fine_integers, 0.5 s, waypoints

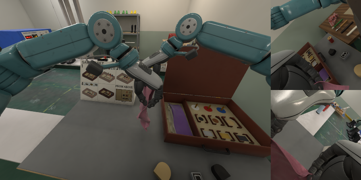R 491 -54 276, -1 0 -100, 14 99 0, 1, tips 16 41 123, 21 57 125, 5 57 125. L 373 -37 275, 0 0 -100, 16 99 0, 0, tips 14 -45 122, 20 -56 124, 4 -57 124. Base. Head 0 37. Camera 161 0 491, 80 0 -60, 0 -100 0
49146,-5437,27597,-2189,-31252,-22,109,1568,4095,12280,2093,5688,12455,457,5721,12471,37268,-3650,27472,-2517,-31270,-44,0,1412,-4462,12182,2042,-5649,12440,410,-5727,12410,0,0,0,15,6486

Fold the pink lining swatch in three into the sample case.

49241,-5467,28002,-2205,-31276,-15,0,1653,5025,11948,2022,5053,12187,460,5341,12290,37253,-3778,27852,-2536,-31284,-43,0,1622,-5091,11950,2008,-4924,12166,420,-5647,12328,-1,1,0,29,6482
